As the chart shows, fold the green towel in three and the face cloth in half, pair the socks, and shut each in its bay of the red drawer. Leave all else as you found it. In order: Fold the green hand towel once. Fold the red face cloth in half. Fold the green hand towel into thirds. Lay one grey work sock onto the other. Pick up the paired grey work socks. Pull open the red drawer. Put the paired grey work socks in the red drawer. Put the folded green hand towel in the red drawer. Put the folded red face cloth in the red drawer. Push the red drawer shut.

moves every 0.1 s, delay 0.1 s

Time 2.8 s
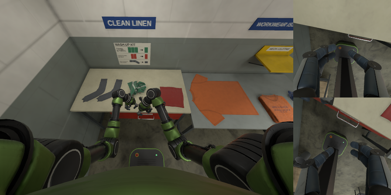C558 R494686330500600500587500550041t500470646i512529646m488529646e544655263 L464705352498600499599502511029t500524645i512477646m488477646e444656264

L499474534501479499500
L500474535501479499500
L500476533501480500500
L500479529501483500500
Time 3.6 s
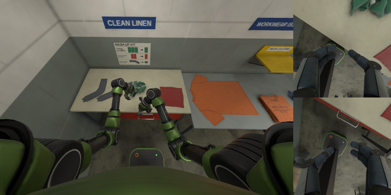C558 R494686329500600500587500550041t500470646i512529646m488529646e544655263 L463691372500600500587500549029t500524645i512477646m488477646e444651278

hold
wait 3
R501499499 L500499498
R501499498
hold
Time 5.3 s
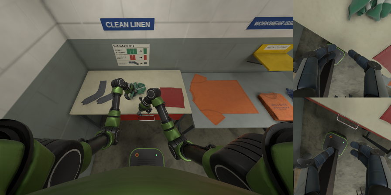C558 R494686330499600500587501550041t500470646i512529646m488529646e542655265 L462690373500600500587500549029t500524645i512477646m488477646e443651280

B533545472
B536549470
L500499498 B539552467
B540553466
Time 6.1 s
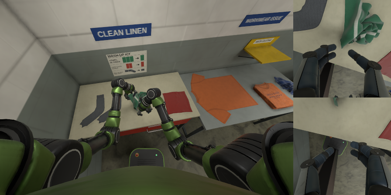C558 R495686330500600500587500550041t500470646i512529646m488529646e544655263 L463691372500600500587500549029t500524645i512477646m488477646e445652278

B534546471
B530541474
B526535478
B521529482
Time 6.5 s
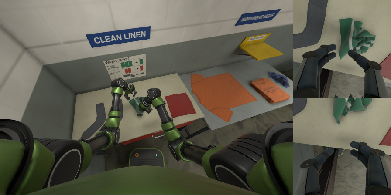C558 R495686329500600500587500550041t500470646i512529646m488529646e544655263 L464691371500600500587500549029t500524645i512477646m488477646e444652279

B516522486
B510514491
B505506496
hold
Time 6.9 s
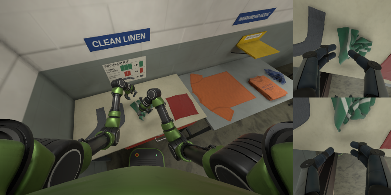C558 R495686329500600500587500550041t500470646i512529646m488529646e546655261 L464691371500600500587500549029t500524645i512477646m488477646e446652277

hold
hold
hold
hold
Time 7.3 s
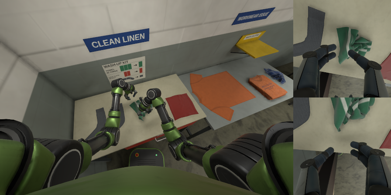C558 R494686329500600500587500550041t500470646i512529646m488529646e544655263 L463690372500600500587500549029t500524645i512477646m488477646e444652278

R499501500 L499501500
R500506499e500507501 L500506499e500507501
R501515498e500516501 L501514498e500515501
R501524498e500523501 L501523498e500523501
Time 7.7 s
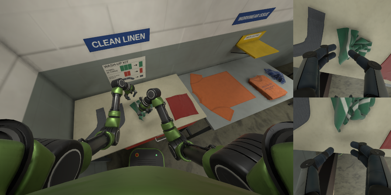C558 R495686329500600500587500550041t500470646i512529646m488529646e545655262 L463691372500600500587500549029t500524645i512477646m488477646e445652278

R501529498e500525500 L501529498e500525501
R501530499e500525500 L500530499e500525500
R500527499e500525500 L500527499e500524501
R500524499e500524501 L500524499e500524501
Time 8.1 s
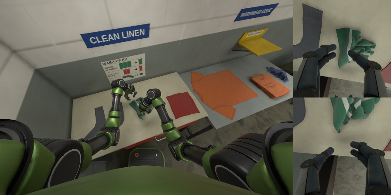C558 R494687329500600500587500550041t500470646i512529646m488529646e544655262 L463692372500600500587500549029t500524645i512477646m488477646e444652278

R500520499e499524502 L500520499e500524502
R500513499e499520503 L501512499e500519503
hold
L501500499
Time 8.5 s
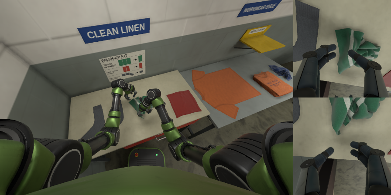C558 R494686329500600500587500550041t500470646i512529646m488529646e544656263 L463691372500600500587500549029t500524645i512477646m488477646e444652278

hold
hold
hold
R501503498502497503500 L499502500500499500500
R502506498504494507500 L499505501500498500500
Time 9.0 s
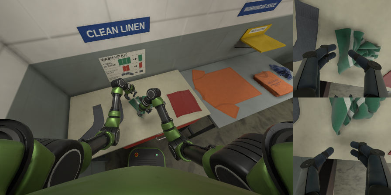C558 R494686329500600500587500550041t500470646i512529646m488529646e544655263 L463691372500600500587500549029t500524645i512477646m488477646e444652278

R502510497507491511500 L498508502500496500500
R502513497509490514500 L498509502500496500500
R502515497510489515500 L498511502500495500500
R502515497511488514500 L497511502500495500500
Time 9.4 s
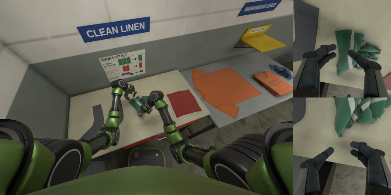C558 R495689329488599507581506558041t500470646i512529646m488529646e547656258 L463693373500600500585500552029t500524645i512477646m488477646e444652278

R502515497512488514500 L497511502500495500500
R502516497512488514500 L497511503500495500500
R502516497513488514500 L497511503501495500500
R502515497514489513500 L497511503501495500500
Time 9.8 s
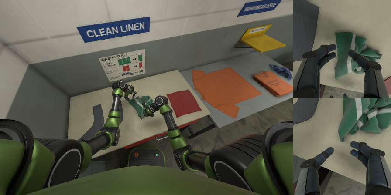C558 R495695329466592518568511572041t500470646i512529646m488529646e552658248 L461698374500600499581500558029t500524645i512477646m488477646e444652278

R502515497514489513500 L497512502500495500500
R502516497514490512500 L498511502500495500500
R500516498514490512500 L498511503500495501500
R499517499514491510500 L498512503500496501500
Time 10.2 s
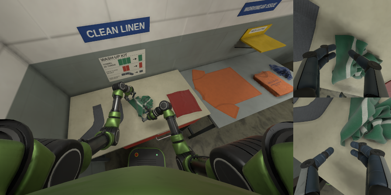C558 R495701328449581528556507582041t500470646i512529646m488529646e553658243 L460703375500600500577500563029t500524645i512477646m488477646e444652278

R495518501512493508500 L498515502500497500500
R491519504508496506500 L498517501501498500500
R486520506504498503500 L499519500
R483520508502499501500 L499520499
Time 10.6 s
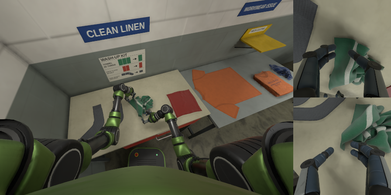C558 R493707329439572533549501587041t500470646i512529646m488529646e553658242 L460707377500600499575500566029t500524645i512477646m488477646e444651279

R484518508 L500519499
R487515507 L500515499
R492509504 L500509499
hold
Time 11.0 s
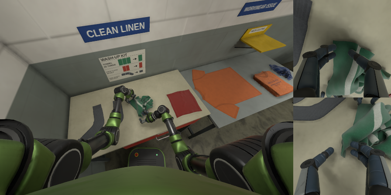C558 R487714332438571534548500587041t500470646i512529646m488529646e552658247 L459714377500600500575500566029t500524645i512477646m488477646e444651278

hold
hold
Rt500504500i500496500m500496500
Rt500505500 L501501499
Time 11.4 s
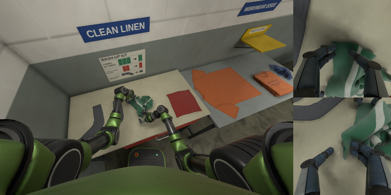C558 R486715333439571534549500587041t500470646i512529646m488529646e552658247 L459716376500600500575500566029t500524645i512477646m488477646e444651278

Rt500505500i500495500m500495500 L501504499
Rt500505500i500496500m500496500 L501506499
Rt500505500i500496500m500496500 L500506499
R500500499t500505500i500496500m500496500 L500506499
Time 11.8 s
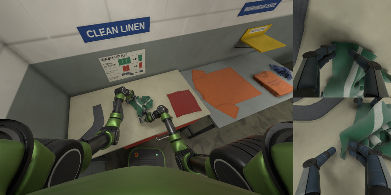C558 R486715333439571534549500587029t500477646i512523646m488523646e552658247 L460717376500600500575500566029t500524645i512477646m488477646e444651279

Rt500505500i500496500m500496500 L500506499
Rt500505500i500496500m500496500 L500499499
Rt500505500i500496500m500496500 Lt500501501
R500499500t500505500i500496500m500496500
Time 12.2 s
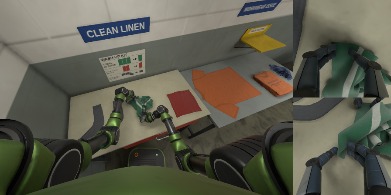C558 R486715333439571534549500587020t500482646i512519646m488519646e552658248 L459718377500600500575500566029t500524645i512477646m488477646e444651279

Rt500505500i500496500m500496500
Rt500505500i500496500m500496500
Rt500505500i500496500m500496500
Rt500505500i500495500m500496500
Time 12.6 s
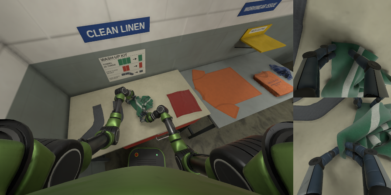C558 R486715333439571534549500587009t500488646i512515646m488514646e552658247 L460718377500600500575500566030t500524646i512477646m488477646e444651279

Rt500505500i500495500m500496500 Lt500496500i500503501m500503501
Rt500505500i500495500m500495500 L500501499t500494499i500504500m500504500
Rt500506500i500495500m500495500 L500502499t500494500i500505500m500505500
Rt500506499i500494500m500494500 Lt500495500i500506500m500506500
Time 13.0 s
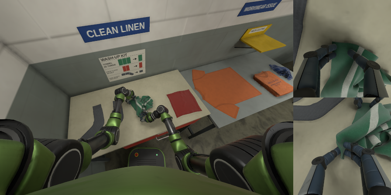C558 R486715333439571534549500587001t500492646i512511647m488511647e552658248 L459718377500600500575500566025t500521646i512479647m488479647e444651279

Rt500503498i500493499m500493499 Lt500495500
Ri500491499m500492499 L500502499t500495500i500505500m500505500
Ri500491498m500497498 Lt500495500i500505500m500505500
Rt500510496i500494497m500494497 Lt500495500i500505500m500505500
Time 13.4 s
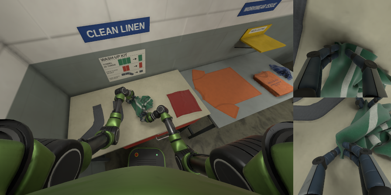C558 R486715333439571534549500587000t500491647i512508648m488508648e552658248 L459718377500600500575500566013t500515645i512485647m488485647e444651279

Rt500519491i500488493m500488494 Lt500495500i500505500m500505500
Rt500526486i500482490m500481491 Lt500495500i500505500m500505500
Rt500528484i500480489m500479490 Lt500495500i500505500m500505500
L500503498t500497500i500506500m500505500
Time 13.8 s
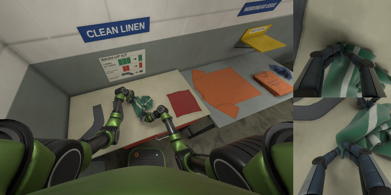C558 R486715333439571534549500587000t500493647i512507647m488508647e552658248 L459718377500600500575500566002t500510646i512490647m488490647e444651279

Lt500500499i500506499m500506499
L500503499t500497499i500503499m500502499
Lt500489495i500508496m500508496
L501502499t500480490i500514493m500514493
Lt500474486i500520490m500519491
hold
